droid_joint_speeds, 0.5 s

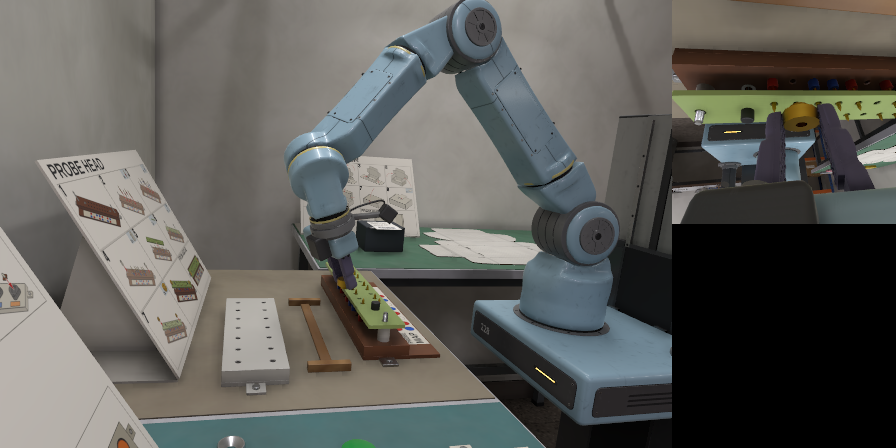R joints 2 35 12 104 -33 75 -23, 493 31 90, -36 -12 -93, 31 -95 0, 26. Torso joints 449. Base. Camera 680 713 306, -22 -96 -17, -97 22 7

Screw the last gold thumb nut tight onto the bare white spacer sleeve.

[-0.32, -0.11, 0.27, 0.31, -0.39, -0.20, -0.29, 1.00, -0.001, 0.000, 0.000, 0.000]
